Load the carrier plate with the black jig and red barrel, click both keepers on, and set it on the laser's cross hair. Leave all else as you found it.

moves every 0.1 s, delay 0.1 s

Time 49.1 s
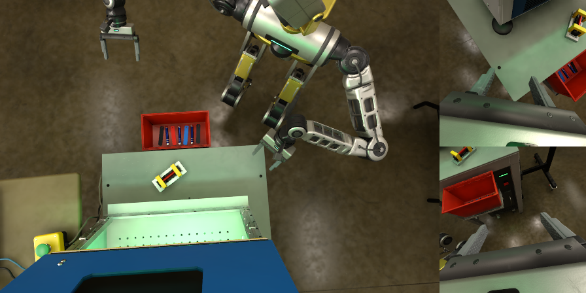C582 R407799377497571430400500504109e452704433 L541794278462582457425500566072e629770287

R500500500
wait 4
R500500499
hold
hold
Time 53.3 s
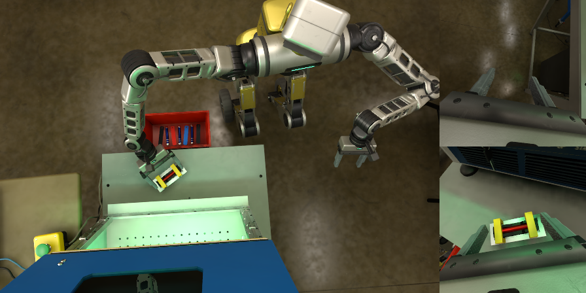C582 R453811264544571444421500438109e445712333 L618794274499582443400500501072e679770338

R500512500
R500506500
hold
hold
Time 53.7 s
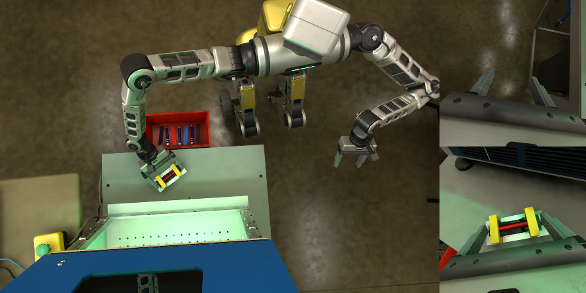C582 R453815264544571444421500438109e443717333 L618795274499582443400500501072e679770338

R500500500500500500460
R500500500500500500460
R500500500500500500460
R500500500500500500490
R500500500500500500490
R500500500500500500490
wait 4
R500494500500502500500
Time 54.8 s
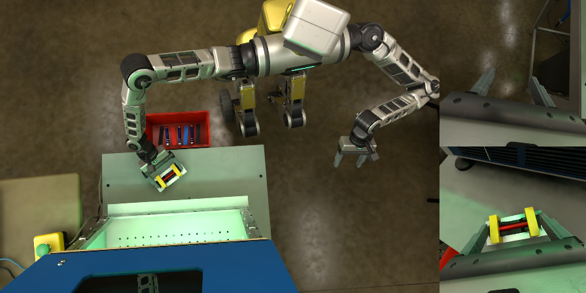C582 R453815264544571444421500438103e443717333 L618795274499582443400500501072e679770338

R499487499500504500500
R499485498499508500500
R499488499500513500500
R499488499500517500500
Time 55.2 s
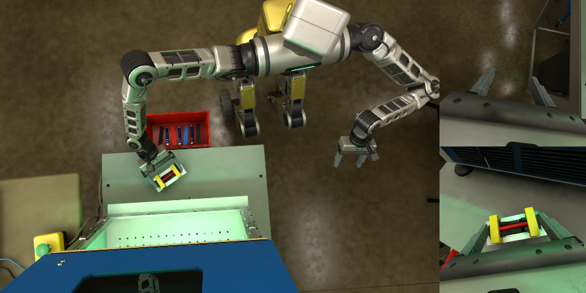C582 R453811264539571441417500444103e445713334 L618795274499582443400500501072e679770338

R498486499500518500500
R499484499500519500500
R500482499499519500500
R503479500500518499500
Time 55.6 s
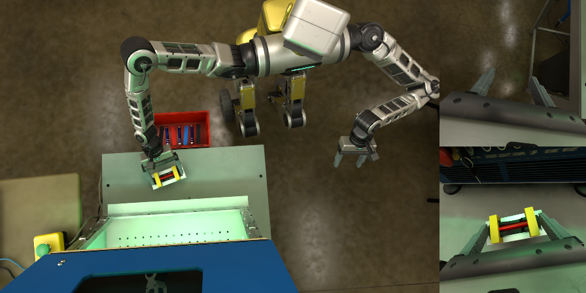C582 R452806263522571433405500469103e445709343 L618795274499582443400500501072e679770338

R505477500500518499500e490522543
R508470499500518500500e492524538
R512462498499518500500e497515525
R518456497499515500500e501502512
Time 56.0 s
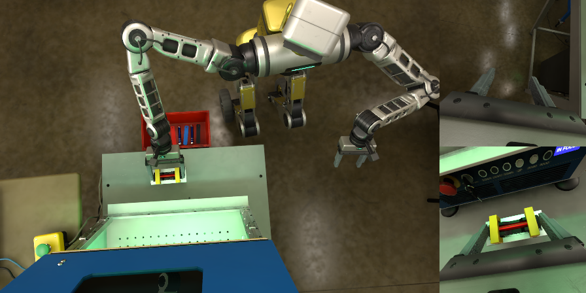C582 R454796263503571430400500496103e441717361 L617795274499582443400500501072e679770338

R523452494499511500500
R526453490500505500500
R529455486
R530460477500497500500
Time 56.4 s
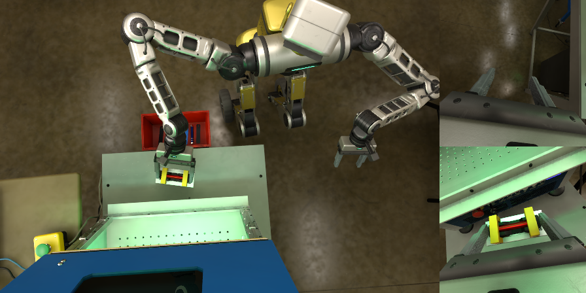C582 R464776261491571430401500513103e441716363 L618794274499582443400500501072e679769338

R529466469499494500500e494512462
R521477468499494500500e495515462
R513486471499495500500e496520465
R510490473499496500500e496523468
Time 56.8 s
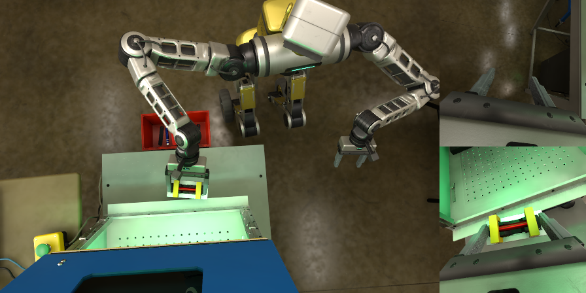C582 R475762249495571430400500507103e439721349 L618795274499582443400500501072e679770338

R508492474499496500500e499521470
R505494473499497500500e504501477
R503495472499497500500e511477482
R505495471499496500500e516466483
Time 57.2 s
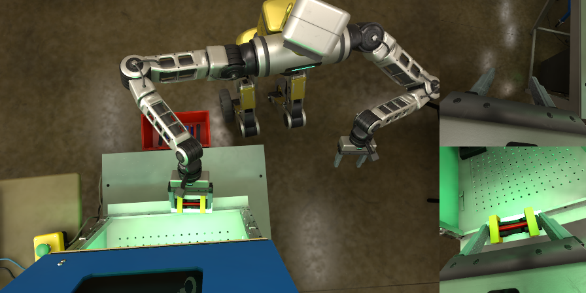C582 R478760238499571430400500502103e439728336 L617795274499582443400500501072e679770338

R505495468499496500500e517470481
R503496459499495500500e521476472
R502496451498495500500
R502496453498496500500
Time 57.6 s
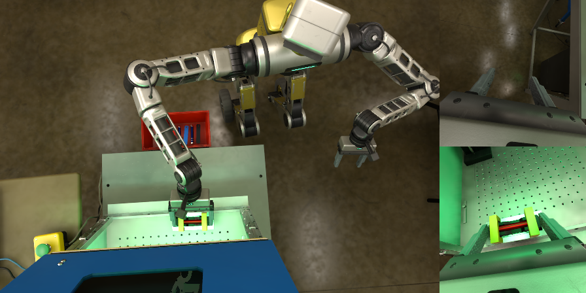C582 R479759223503572430400500496103e447715326 L618794274499582443400500501072e679770338

R501495460
R501494468498500500500
R501495477499501500500
R501495488499501500500
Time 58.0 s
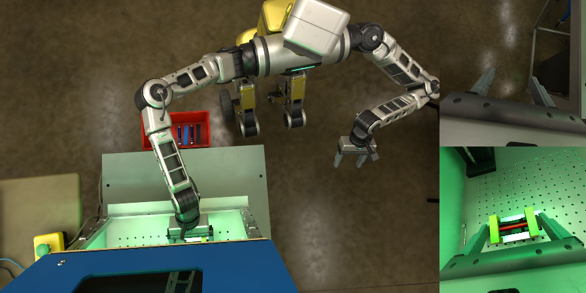C582 R480759205505571430400500493103e456712313 L618795274499582443400500501072e679770338

hold
hold
hold
R500499500
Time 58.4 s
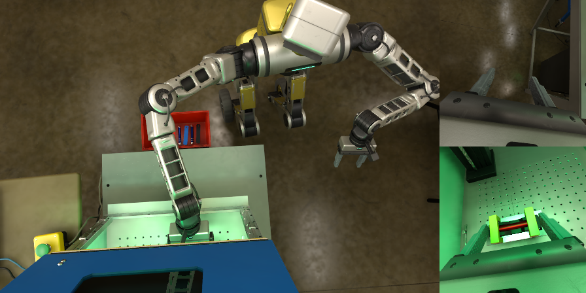C582 R480758202505571430400500494103e458711310 L617794274499582443400500501072e679770338

hold
hold
R500499499
R500502491
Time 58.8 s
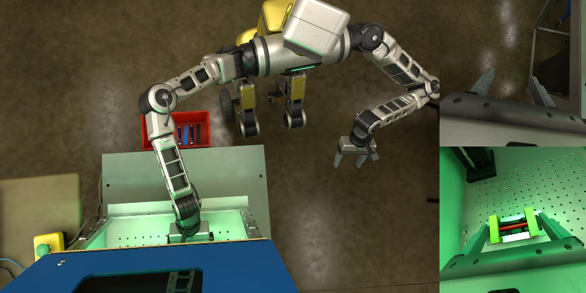C582 R480758202505571430400500494103e458711310 L618795274499582443400500501072e679770338

R501505481
R501506470
R501506462499501500500
R502508462
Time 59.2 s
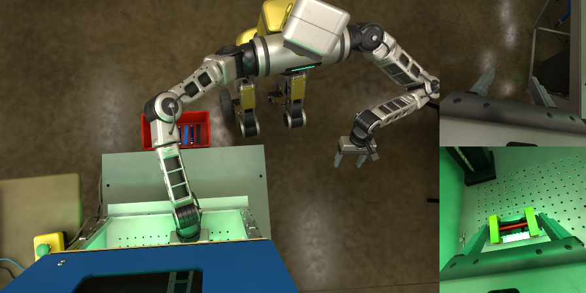C582 R480760194505571430400500494103e463713303 L618795274499582443400500501072e679770338

R502511468
R501513479
R500514488
R499511495
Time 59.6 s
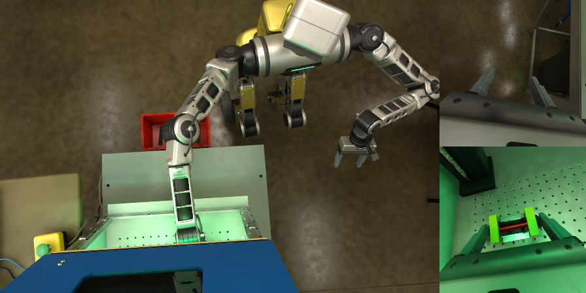C582 R481765181504571430400500494103e474721291 L618795274499582443400500501072e679770338

R499507499
R500504501
R500503501
hold
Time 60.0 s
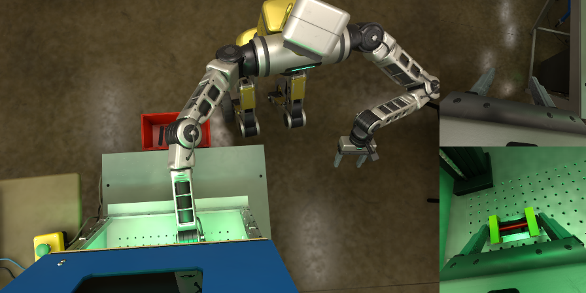C582 R481769179504570429400500494103e475724290 L617795274499582443400500501072e679770338

hold
hold
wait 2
R499500501
hold
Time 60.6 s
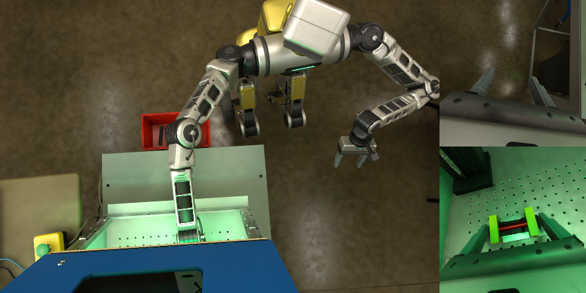C582 R481769179504570429400500494103e474724290 L618795274499582443400500501072e679770338

hold
hold
R500501500500500500510
hold
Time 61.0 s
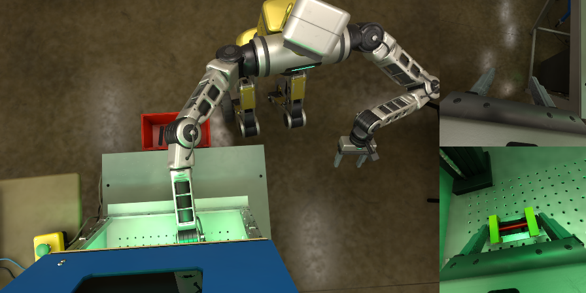C582 R481769180504570429400500494105e474724290 L618795274499582443400500501072e679770338

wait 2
R500499500
R500497500
R500495500
R500493500
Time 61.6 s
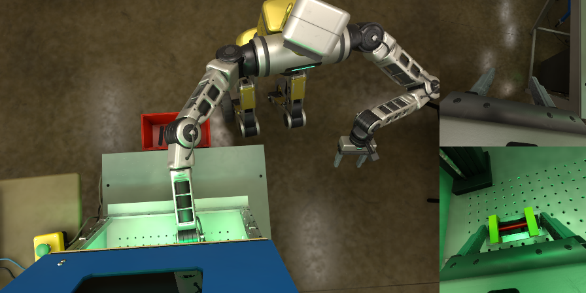C582 R481769180504570429400500494110e474724290 L618795274499582443400500501072e679770338

R500490500
R501486500
R500486506
R499491515
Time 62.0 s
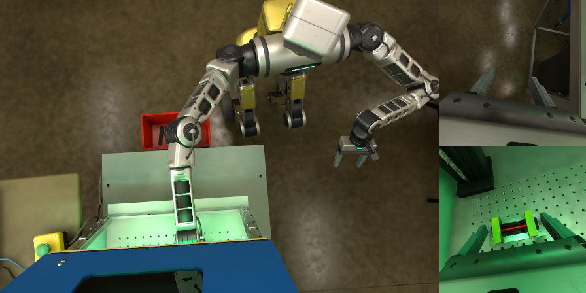C582 R481765180504570429400500494110e475722291 L618795274499582443400500501072e679770338

R497497526e476485522
R498502536e470484530
R498504543e469485535
R498504547e470488538
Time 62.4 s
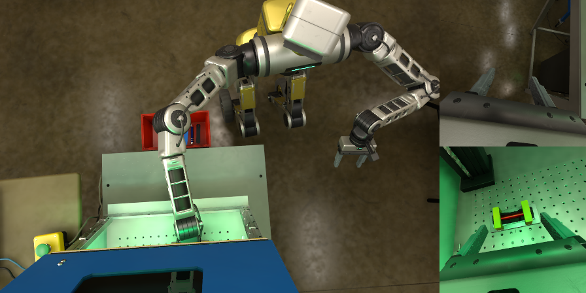C582 R480763190504570429400500495110e465715300 L617794274499582443400500501072e679770338

R497503549501500500500e472493539
R497500550e472499540
R499495546
R499489540
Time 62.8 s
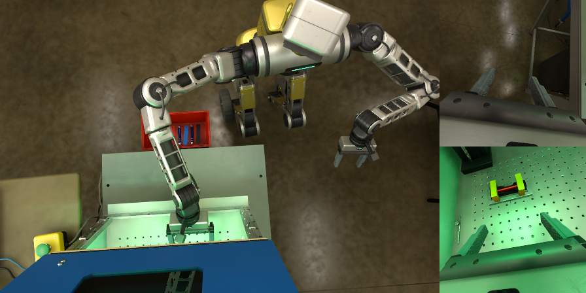C582 R479764211504570429400500494110e453712317 L618795274499582443400500501072e679770338

R499484531
R499479521
R498481515
R497488514
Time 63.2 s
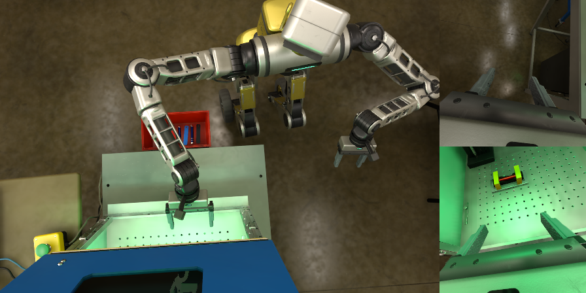C582 R479757225504570429400500494110e445715329 L618795274499582443400500501072e679770338

R497495510
R498498504
R500500501
hold
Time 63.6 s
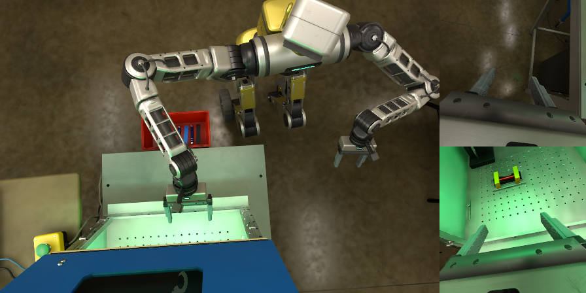C582 R478753229504570429400500494110e443716333 L618795274499582443400500501072e679770338

hold
hold
hold
hold
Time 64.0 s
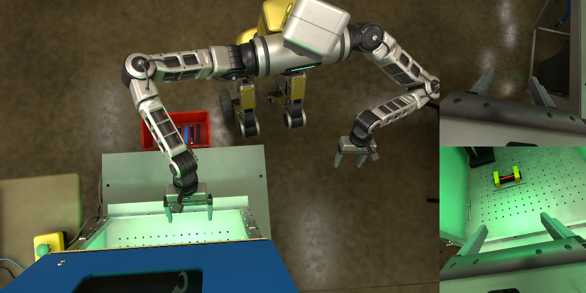C582 R478754229504571429400500495110e443716333 L618795274499582443400500501072e679770338

hold
hold
hold
hold
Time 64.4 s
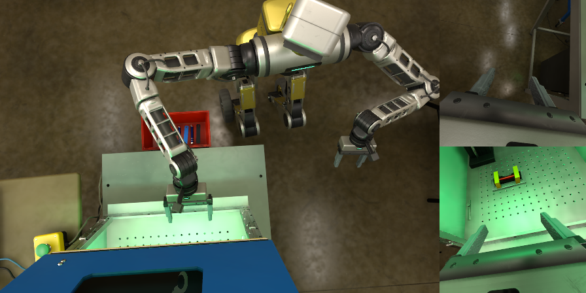C582 R478754229504571429400500495110e443716333 L618794274499582443400500501072e679770338

done
